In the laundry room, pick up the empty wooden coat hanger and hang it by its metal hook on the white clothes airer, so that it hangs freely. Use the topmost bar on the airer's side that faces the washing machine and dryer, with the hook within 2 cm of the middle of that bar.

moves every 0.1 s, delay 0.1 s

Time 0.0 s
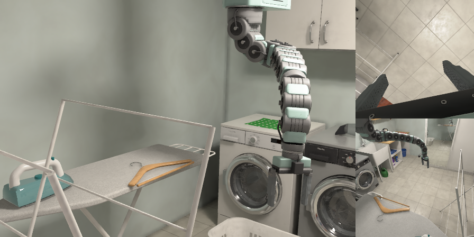C511 R587628550495599490596508526110e599528605

hold
B500504496
B501514487
B502527475
B502539464
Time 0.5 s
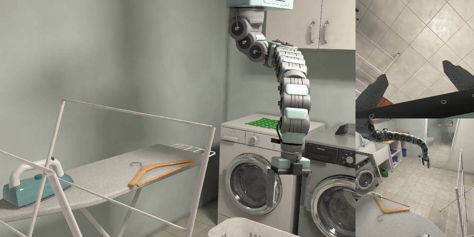C511 R584628546494599490597508523110e598528601

B503549454
B505556448
B506560444
B505560443
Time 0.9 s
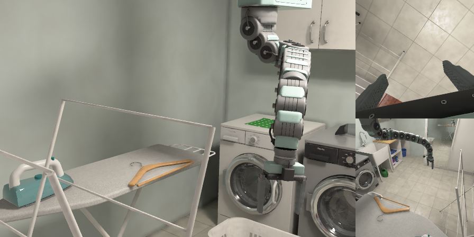C511 R572628531493599491599508507110e595528584

B505557445
B504552451
B504544459
B503533468
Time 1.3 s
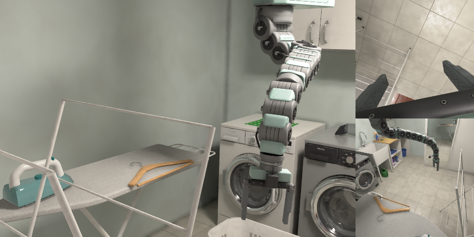C511 R559627519492599493599508492110e589528567

B501521480
B500509491
B498507492
B494516482
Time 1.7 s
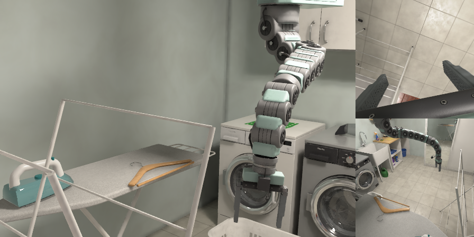C511 R554628517491599493599508487110e587528563

B489530469
B485542458
B483551449
B482556443
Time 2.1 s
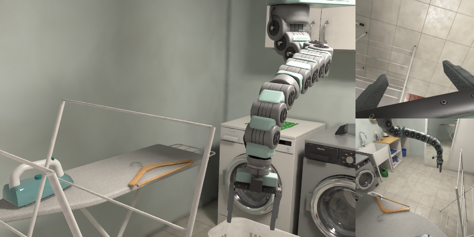C511 R548628514490599494597508475110e586528556

B482558441
B482557442
B483553445
B485546452
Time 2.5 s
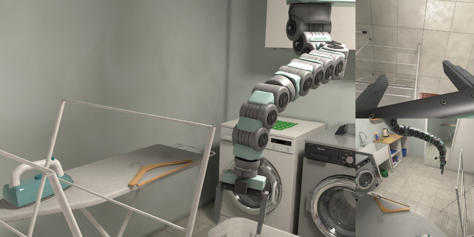C511 R538628511490599496591508459110e583528545

B488536462
B491525474
B496513487
hold
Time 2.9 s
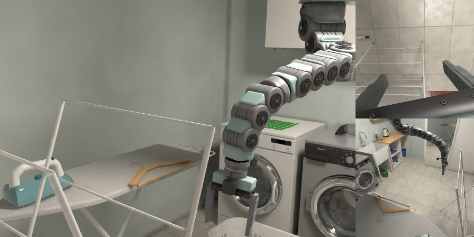C511 R533627510489599497587508451110e580528541

hold
hold
hold
hold
R496499504501498500500
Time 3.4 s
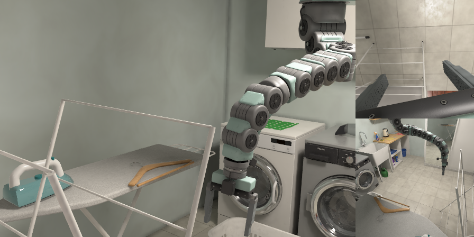C511 R533628510489599497587508451110e580528541

R491498509501496499500
R483497516502494499500
R478497521503491498500
R471496529504487498500
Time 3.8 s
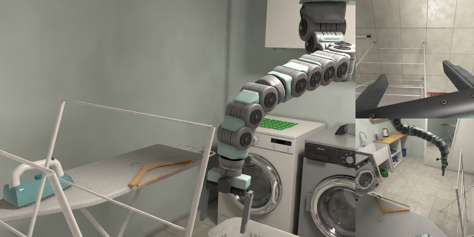C511 R528626515490599498590508457110e575528544

R465495535504485498500
R461494539504484498500
R460494541504483498500e467512527
R460495542504482499500e470514530
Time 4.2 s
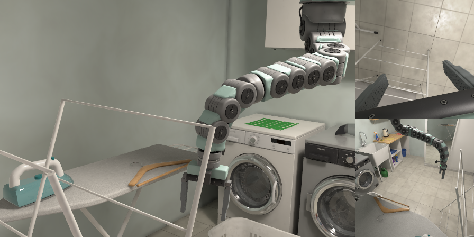C511 R513624529493600502598507479110e562531553

R462497545504482500500
R462496544503482500500
R464497545503481500500
R465497547502481501500
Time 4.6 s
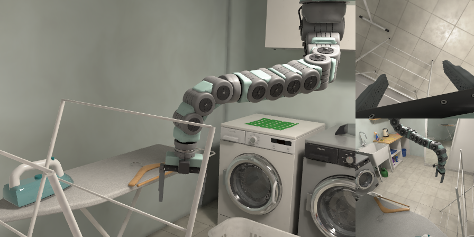C511 R497622548493600506600507507110e550536566

R466496547502482502500
R468497548502482502500
R470498549502481502500
R471498550501481502500
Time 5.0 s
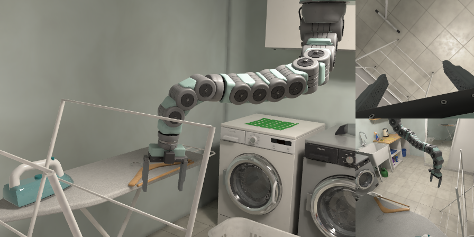C511 R483621568489599506594509534110e542539582

R473498550500481503500
R476498552500481503500
R479498553500481504500
R480498553500481504500
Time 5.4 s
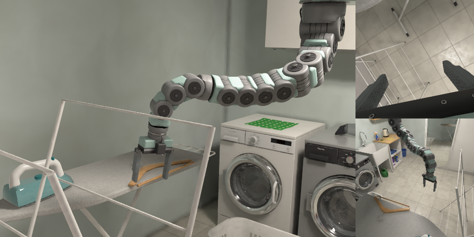C511 R472620590484599504580511559110e538544602

R483498554500480504500
R487498554500481505500
R490499555499481505500
R493498554499481505500
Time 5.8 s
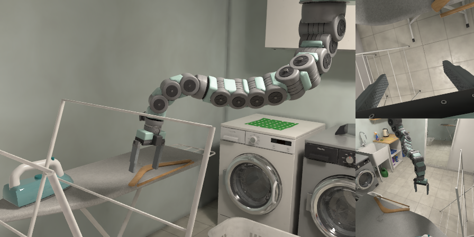C511 R466619613477597498559516579110e538548624

R496499556499481505500
R501499555499481506500
R503497555499482507500
R507499555499482507500
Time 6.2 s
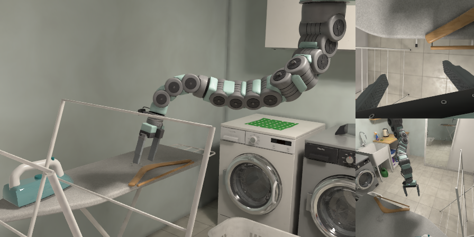C511 R465618636471595490534520592110e542551647

R510501555499482508500
R512500554500483509500
R515500553501484509500
R518502553501485510500
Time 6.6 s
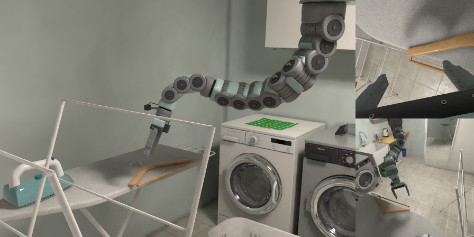C511 R469618659463591482507522597110e552555669

R520504553501485510500
R522506552501486511500
R522505549502487512500
R526508549503489512500
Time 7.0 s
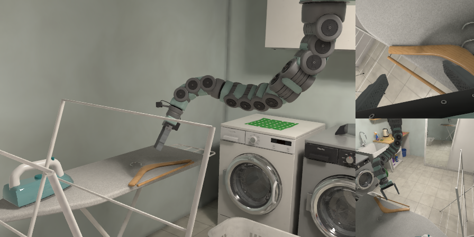C511 R478619681455585475483519597110e566560685

R526509547503489513500
R527511546504490513500
R526512543504492513500
R522511536503494511500
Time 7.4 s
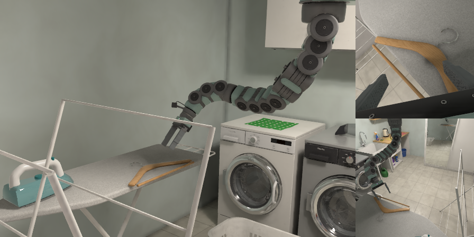C511 R489623701444578472465509593110e581567696

R518509530503495509500
R512505521503497507500
R509504513502498504500
R505502506501499502500
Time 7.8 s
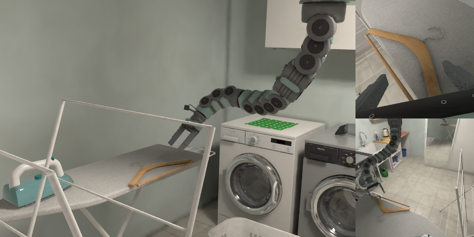C511 R496627712436571470459501591110e587570700

hold
hold
hold
hold
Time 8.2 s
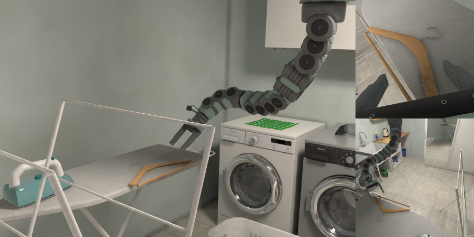C511 R497627713436571470458500591110e587570701

R497504501500500499460
R493508501501500498460
R486513500502500497460
R481518501502501496500
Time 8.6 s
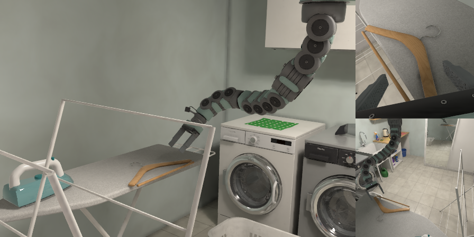C511 R494630714438572471458500591110e582569700

R477524501503501494500
R476527500504501493460e451483490
R477525500504501494465e452480493
R482523499503501495500e460479498
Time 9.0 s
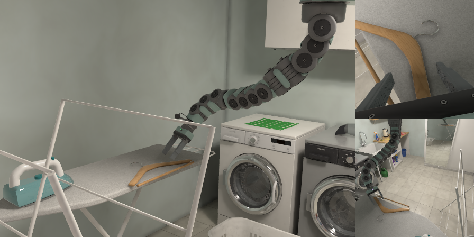C511 R484641714443578473458501591077e563563698

R489520498e472484503
R493516497501500498460e485489506
R498513499501500498460
R497505501501500499460
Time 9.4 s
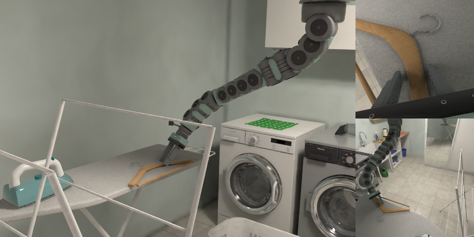C511 R481648713445579475459501591042e556558701

R498502500501500500460
R500502499501500500466
hold
hold
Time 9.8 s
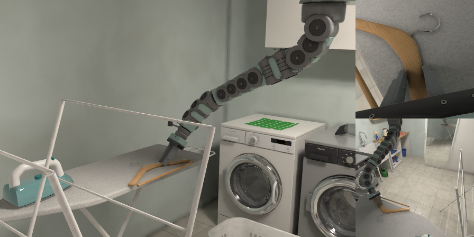C511 R480648713445580475459500591033e555558701

R501498499
R501494499500500500500
R499485498e503500488
R499475497e512507485
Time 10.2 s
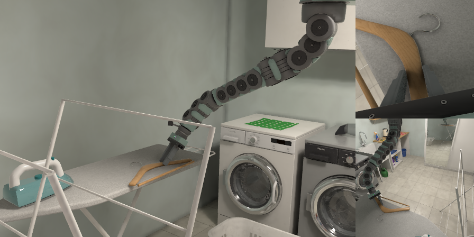C511 R481645713445580476459500591033e555558698

R502468489e523511483
R505465483e530511487
R505465478
R506468476
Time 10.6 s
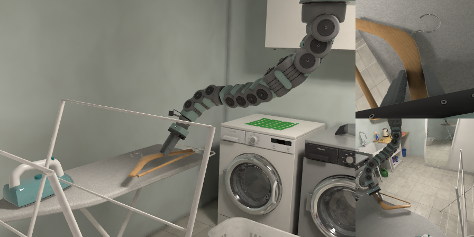C511 R482631707446581477459499591033e566562692

R504476480
R503483487
R502492494
hold
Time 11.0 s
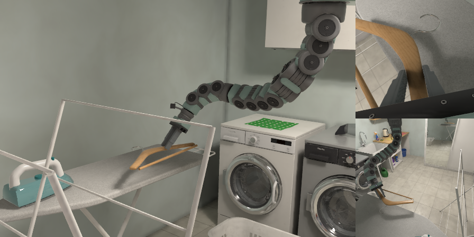C511 R484623701445580476459499591033e573562692

hold
hold
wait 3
R499499500
R499499501
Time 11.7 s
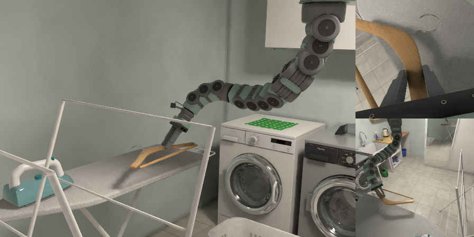C511 R484623701445580475459500591033e572562692

hold
hold
R500500500499500500500
hold
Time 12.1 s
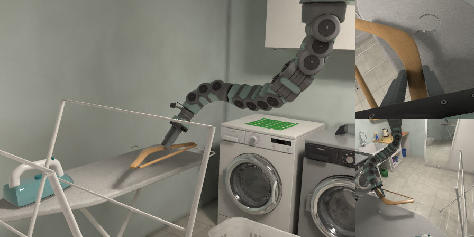C511 R483623701445580475459500591033e572561692

R498498497500500500500
R496497492501499501500
R491495485502498502500
R486493478503496502500
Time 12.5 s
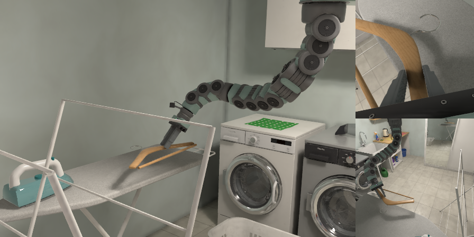C511 R482622698445580476457498590033e572562691

R481490469505496503500
R478487461506495504500
R478484454507495505500
R478482453508496506500
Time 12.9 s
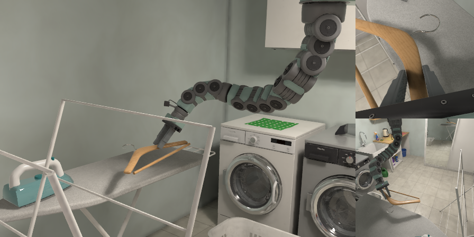C511 R473617683443580480452487587033e569562683

R480481451509497507500
R482481450509498508500
R485481449509499509500
R487478449510500510500
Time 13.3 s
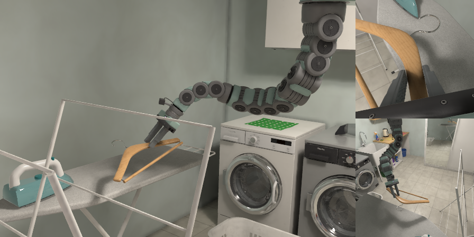C511 R465609662435575491452469582033e568562673

R491479449510501510500e501504471
R494480448511501512500e502506469
R496478450511501514500
R502480451511502515500
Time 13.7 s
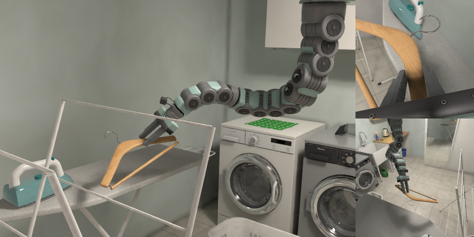C511 R462600640423564504461448576033e569563660

R508477452510502516500
R514477454509502517500
R520474458508501517500
R526472462506500517500
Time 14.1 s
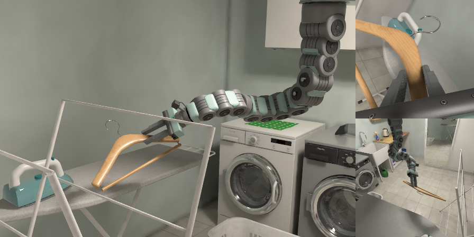C511 R468590620410542514478430568033e574569647

R532471467505500517500
R536470472504499516500
R537470474504499514500e522510490
R534472476504499512500e518509489
